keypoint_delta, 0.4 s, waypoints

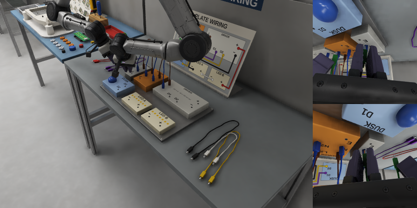R -144 593 1039, 9 89 44, -98 0 20, 11. L -217 594 1128, 46 89 -1, 3 0 100, 11. Base. Camera 714, -1 62 79, 100 1 0

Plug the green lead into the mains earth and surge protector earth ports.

R543524496489500502510500498 L551526485500500490501500512
